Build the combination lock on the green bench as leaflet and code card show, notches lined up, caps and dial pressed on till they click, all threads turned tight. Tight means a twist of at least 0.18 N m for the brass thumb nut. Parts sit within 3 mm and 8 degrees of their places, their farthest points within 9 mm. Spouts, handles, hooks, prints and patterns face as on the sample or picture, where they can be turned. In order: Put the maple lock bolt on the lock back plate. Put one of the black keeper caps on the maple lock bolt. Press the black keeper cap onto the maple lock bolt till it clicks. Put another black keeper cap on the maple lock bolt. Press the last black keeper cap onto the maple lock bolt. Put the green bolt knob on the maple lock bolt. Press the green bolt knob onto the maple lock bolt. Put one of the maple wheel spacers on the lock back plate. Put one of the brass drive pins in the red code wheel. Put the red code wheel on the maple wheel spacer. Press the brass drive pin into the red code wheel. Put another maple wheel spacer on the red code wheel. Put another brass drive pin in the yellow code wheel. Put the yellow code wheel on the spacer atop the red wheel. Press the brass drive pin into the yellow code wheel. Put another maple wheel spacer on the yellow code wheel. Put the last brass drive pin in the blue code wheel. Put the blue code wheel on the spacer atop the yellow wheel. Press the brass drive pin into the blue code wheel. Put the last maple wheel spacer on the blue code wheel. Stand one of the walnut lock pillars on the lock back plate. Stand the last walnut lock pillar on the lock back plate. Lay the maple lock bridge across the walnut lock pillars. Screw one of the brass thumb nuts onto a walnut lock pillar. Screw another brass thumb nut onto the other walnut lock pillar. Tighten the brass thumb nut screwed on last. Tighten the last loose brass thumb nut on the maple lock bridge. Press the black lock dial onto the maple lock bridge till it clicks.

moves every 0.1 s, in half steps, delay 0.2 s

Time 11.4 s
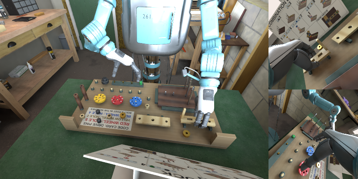C542 R488589376500600500597500476096t515488623i521606624m504606625e441574437 L558610330500600498521502598024t516471623i523432625m507432624e599577417

Lt502479493i498512497m500511496
Lt502480493i498511497m500510496
L498500502500502500500t502482494i499510497m500509497
L489496504500516500500
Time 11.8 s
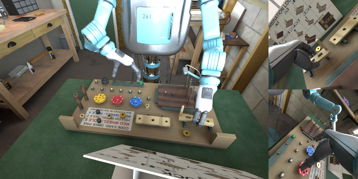C542 R488589376500600500597500476096t515488623i521606624m504606625e441574437 L557609331500600498528502596024t516471624i524432625m506432625e600577416

L479492506500530500500t502479493i499511497m499510496
L477490507500536500500t502477492i498512497m499511496
L477490509500538500500t502475491i498513496m499512495
L476490511500538502500t502474490m500513495
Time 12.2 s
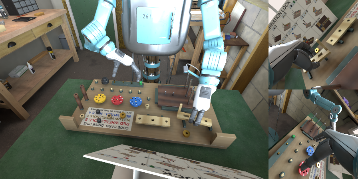C542 R488589376500600500597500476096t515488623i521606624m504606625e441574437 L555608332500600498538502592025t516471624i524432625m507432625e601576415

L478492511500538502500
L480494510500538500500t502473490
L480494510500540500500i498514496
L480494512500540500500
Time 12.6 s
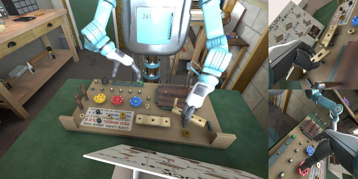C542 R488589376500600500597500476096t515488623i521606624m504606625e441574437 L550606334499600498562502578024t516471623i524432625m507432624e603573412

L482494512500538500500t503479492m499515494
L482496512502538500500t504482494m499514495
L482496512502538500500t504483495i499510497
L482496514500538500500t503485495m499513495
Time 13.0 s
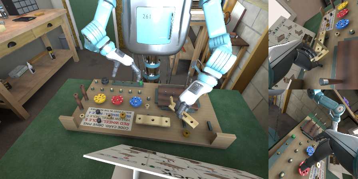C542 R488589376500600500597500476096t515488623i521606624m504606625e441574437 L545605336498600498582502557019t514467622i523434625m507431626e604570409

L485496515500538500500t503486496i499508498m499511496
L487496515500538500500t503487496m499510496
L487496515500538502500t503489497i500507498m499509496
L487498515500538502500t502489497i500506498
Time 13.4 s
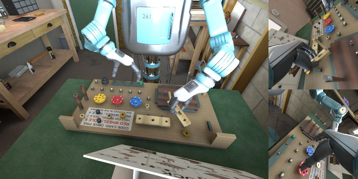C542 R488589376500600500597500476096t515488623i521606624m504606625e441574437 L542604339499600499595502532020t515468623i523435625m507432626e602567405

L487498515502538500500
L489496515502538500500
L491496516500540500500t502487497
L491498518500540500500
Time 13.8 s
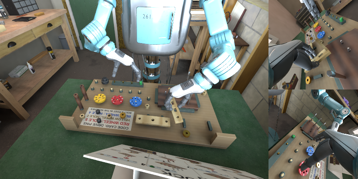C542 R488589376500600500597500476096t515488623i521606624m504606625e441574437 L539604342498600500600502504020t516469623i523435625m506433625e599564401

L491498518500538500500
L493498518500538500500
L494498520500538500500
L495498517500538498500t502489496i499505499m500507497
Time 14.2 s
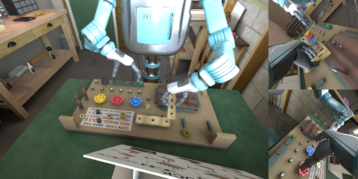C542 R488589376500600500597500476096t515488623i521606624m504606625e441574437 L537603345498600500598502478020t516469624i523435625m506433625e595560397

L496498519502538498500t501490497
L496498519502538500500e485478485
L498500521500538500500e489478486
L500498520500538500500t501490497m499508497e491476485
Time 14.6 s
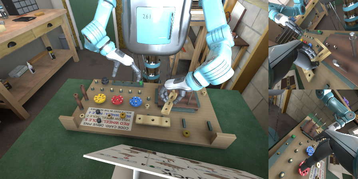C542 R488589376500600500597500476096t515488623i521606624m504606625e441574437 L536603350498600501586502449020t516469624i523435625m507432625e591557394

L498498521500538500500e489476486
L500500522500538500500e489480486
L500500522500538500500e491476487
L502498522502538500500e489478488
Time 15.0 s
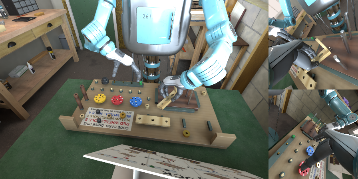C542 R488589376500600500597500476096t515488623i521606624m504606625e441574437 L536602354499600501568502427020t516469624i523435625m506432625e589552391

L503498524502538500500e490482490
L503500524500538500500e493486493
L505500524500538500500e495484493
L507502525500538500500e496482493
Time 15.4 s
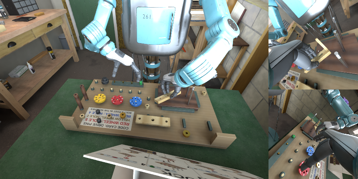C542 R488590376500600500597500476096t515488623i521606624m504606625e441574437 L536602359499600502548502412020t516469624i523435625m506432625e587548389

L507502525500538500500e498482492
L509502525500538500500e499486494
L509502525502538500500e497490495
L506502521502532500500e499488496
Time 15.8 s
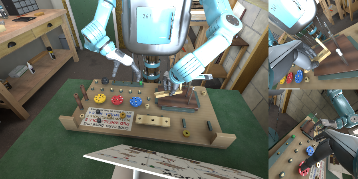C542 R488589376500600500597500476096t515488623i521606624m504606625e441573437 L537603365500600502517502402020t516469624i523435625m506432625e586544388

L506504519500528500500e502494498
L505506515500522500500e502496500
L504506511500516500500e500496498
L503506505e500494498
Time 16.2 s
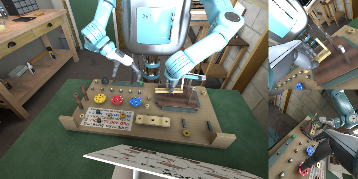C542 R488589376500600500597500476096t515488623i521606624m504606625e441574437 L539603369500600502493502400020t516469624i523435625m506432625e586542387

L502506502e500494498
L500506500
hold
hold
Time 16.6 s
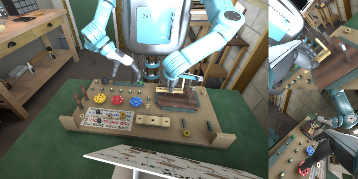C542 R488589376500600500597500476096t515488623i521606624m504606625e441573437 L540605371500600502485502401020t516469624i523435625m506432625e586541386

L500500500
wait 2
L499500496510500498500
L498498492518500498500
R500500500 L496498491522502498500
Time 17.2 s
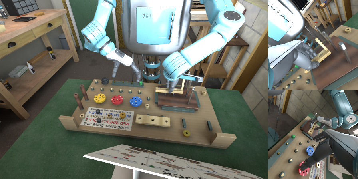C542 R488589376500600500597500476096t515488623i521606624m504606625e441573437 L540605371500600503486503401020t516469624i523435625m506432625e586541386

L496498491522502498500
L499498494522500498500
L499498496516500499500
L499498496t500489497m500508497
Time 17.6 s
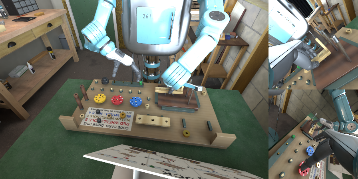C542 R488589376500600500597500476096t515488623i521606624m504606625e441574437 L539605370502599517485517403020t516469624i523435625m506432625e574541388

hold
Le483498505
hold
Le487502507
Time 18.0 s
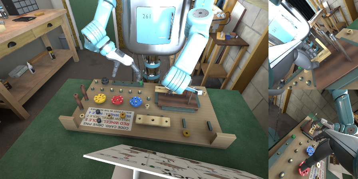C542 R488589376500600500597500476096t515488623i521606624m504606625e441573437 L539604369502597524485524404020t515469623i523435625m506432625e561540391

hold
Lt501490497
hold
Le513496493
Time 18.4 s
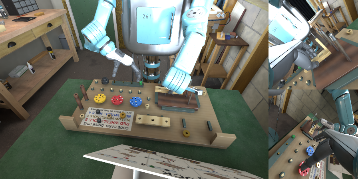C542 R488589376500600500597500476096t515488623i521606624m504606625e441574437 L539604369502597524485524404020t515469624i523435625m506432625e559540392

L502504498496496499500
L504502499492494502500
L502498502495494503500
hold
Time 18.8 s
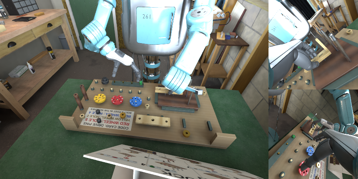C542 R488589376500600500597500476096t515488623i521606624m504606625e441574437 L539605369503598522487522403020t515469623i523435625m506432625e562539390

hold
hold
hold
L500502500502500500500
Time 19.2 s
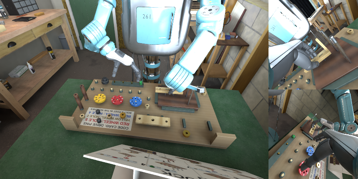C542 R488589376500600500597500476096t515488623i521606624m504606625e441574437 L539605369501598520488520403020t515469623i523435625m506432625e570537387

L498504502
L498508502502500500500
L500510500502500500500
L500512500
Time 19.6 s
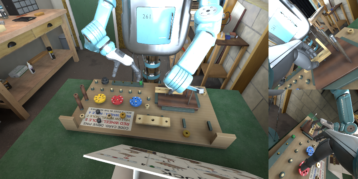C542 R488589376500600500597500476096t515488623i521606624m504606625e441574437 L539605369501598521488521403020t515469623i523435625m506432625e569537388

L500512500
L502514500e460516522
L500512500e451518528
L500514502e480512512
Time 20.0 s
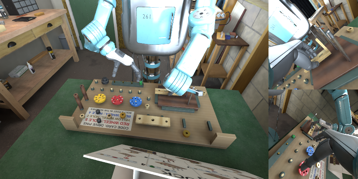C542 R488589376500600500597500476096t515488623i521606624m504606625e441574437 L539608369501597522488522403020t515469623i523435625m506432625e564540390

L500516502498500500500t502489497i500507498m500510496e511504496
Lt502487496e506502499
Lt502490497m500502500e485506509
Lt501496499i500501500m500497502
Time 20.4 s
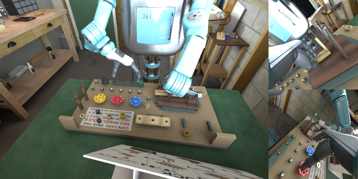C542 R488590376500600500597500476096t515488623i521606624m504606625e441574437 L539609369501598522488522403014t515467623i523437624m506439623e560542393

Lt501499500i500499501m500496503
hold
Lt501498500m500497501
hold
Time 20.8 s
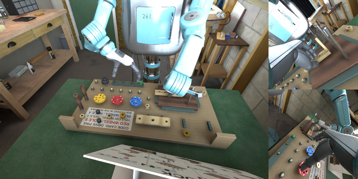C542 R488590376500600500597500476096t515488623i521606624m504606625e441574437 L539609369501598521488521403013t515467623i523438624m506440623e558542394

L498504502t501501500i500496500m500494501
L500502502t500508501i501491501m500490502e518496490
L500500500t500513501i501488501m500488502e522494487
L500496498t500512501m500490501e520494488
L500496498496500499500i500495500m500495500e539488480
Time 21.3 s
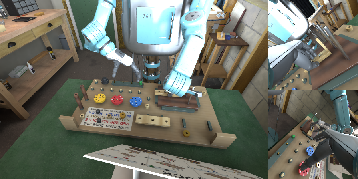C542 R488589376500600500597500476096t515488623i521606624m504606625e441573437 L539610369501598521488521403019t515469624i523436625m506436624e559542393

L500490500492500500500t500503500e566478471
L502482500486500503500e578468464
L500476502484500503500
L501478504484500503500
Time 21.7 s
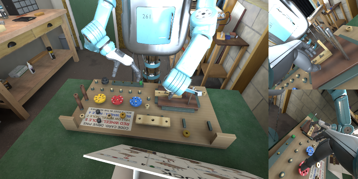C542 R488589376500600500597500476096t515488623i521606624m504606625e441573437 L539608369502598518488519402042t515482625i524425626m506425625e568539389

L499482506486500503500
hold
hold
hold
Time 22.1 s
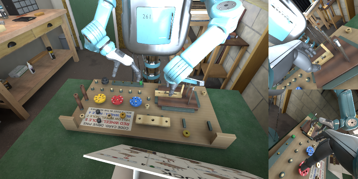C542 R488589376500600500597500476096t515488623i521606624m504606625e441574437 L539604369500600507488507401042t515482625i524425626m506425625e581532384

L500500500500500500500
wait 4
Ri501500500m501500500
Ri502500500m502500500
hold
hold
Ri501500500
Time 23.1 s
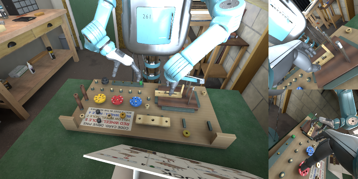C542 R488589376500600500597500476096t515488623i522605624m505606625e441574437 L539604369500600506488506401042t515482625i524425626m506425625e582532384

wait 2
R493504493500504500500t500502501i500494501m500497500 L500484500
R480508484500508498500t500508501i500489501m500492500 L500464500
R469514476500516498500t500512501i500486501m500488500 L500442498
R461520469500520498500t500513501i500488500m500488500 L502428498500496500500
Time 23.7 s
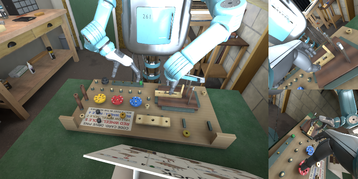C542 R487590375500600500597500475096t515489623i524602625m506605625e441574437 L539602369500600506488506401042t515482625i524425626m506425625e583531384

R453528460500526498500i500489500m500488500 L511426492500484500500e535456493
R446534454498530498500t500505499i500489500m500488500 L521434484500472500500e544460495
R439538451498532498500t500503498i500489500m501488500 L526450478500464500500e551472500
R437540449497534496500t500507499i500489500m501488500 L526466478500460500500e549484502
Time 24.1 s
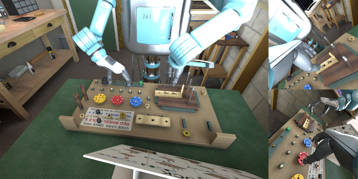C542 R478595368502600500591498459069t515503626i524586626m506590625e439573438 L541587368499600505496505400042t515482625i524425626m506425625e588524382

R437540449498534498500t500510500i500488500m500488500 L526476478500460500500e548488505
R441538451498532498500t500511500i500495500m500488500 L526482478500460500500e546490505
R448534455498528498500t500511500i500494500m500495500 L527486480500462500500
R456530462498524498500t500511500m500495500 L526488478500462498500
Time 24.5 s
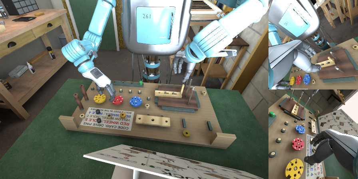C542 R465603357504600498579496438047t515511624i524572626m506575625e438573439 L546580363498600504524505403042t515482625i524425626m506425625e599519382

R468526472498518500500t500503500i500498500m500499500 L526490478498462498500
R478520480498512500500t500509498i500493498m500492498 L526492478498460500500
R488514490498508500500t500502500i500499500m500499500 L526494478500460500500
R495508497t500502500 L526494478500462500500
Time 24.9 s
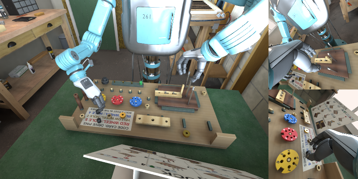C542 R456610349504600497568495427033t515521625i524568626m507569625e439572437 L552577359498600503551504414042t515482625i524425626m506425625e608518384

Rt501512498i499496499m500496499 L526496478500462500500e537490513
R500502500t500501500i500501500m500501500 L526496478500460498500
Rt500500501 L526498478500460498500
Rt499496501i501504501 L526498478498462498500
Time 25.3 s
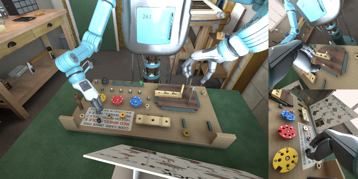C542 R455611349504600496566494425026t515526624i523566625m507567625e439573437 L557576355497600502571504430042t515482625i524425626m506425625e617517387

L526498478498462500500
L526498478500462500500
L526500478500462500500
L526500478500460498500
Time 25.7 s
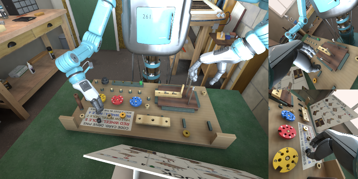C542 R455611349504600496566494425027t515526624i524568626m507568625e439573437 L563576349497600500590502456042t515482625i524425626m506425625e625516390

L526500478500460498500e528488519
L526500478500462498500
L524502479500462500500
R500500500 L526504476500460500500
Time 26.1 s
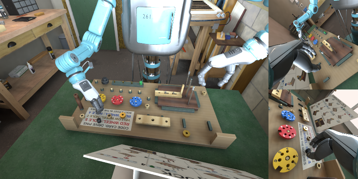C542 R455611349504600496566494425027t515526624i524568626m507568625e439572437 L569576345499600500599501484042t515482625i524425626m506425625e631515394

L526504478500460498500
L526502478500462498500
L524502479500464500500
L522504479500464500500e515488513
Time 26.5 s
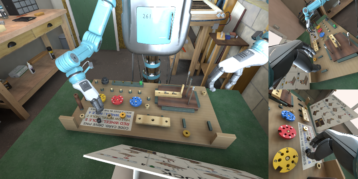C542 R455611349504600496566494425027t515526624i524568626m507568625e439572437 L574576340500600500599500513042t515482625i524425626m506425625e636514398

L521506482500468498500
L518504486500474498500
L514504489500482500500
L509504492500488500500
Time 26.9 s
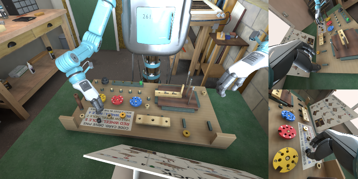C542 R455611349504600496566494425027t515526624i524568626m507568625e439573437 L579577336500600500593500537042t515482625i524425626m506425625e639512400

L504504497500494500500
L502502500500498500500
hold
hold
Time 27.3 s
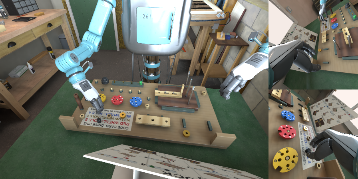C542 R455611349504600496566494425027t515526624i524568626m507568625e439573437 L580578334500600500590500544042t515482625i524425626m506425625e640512401

R500510500
R502520500498498500500
R502524500
R500520500
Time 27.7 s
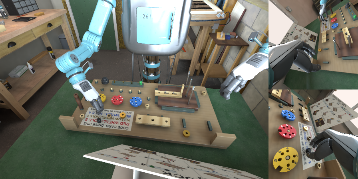C542 R455612349504600496566494425027t515526624i524568626m507568625e439573437 L581578334500600500590500545042t515482625i524425626m506425625e640512401

hold
R500504500
hold
hold
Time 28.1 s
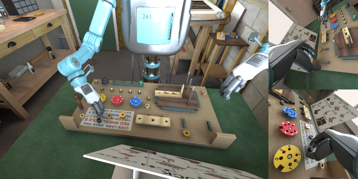C542 R455616348504600495567494426027t515526624i524568626m507568625e440573437 L581578334500600500590500544042t515482625i524425626m506425625e640512401

Rt500503500i500497500m500498500
Rt500505500i500494500m500496500
Rm500496500
Rt500504500i500494500m500495500
Rt500504500i500495500m500495500
Rm500495500
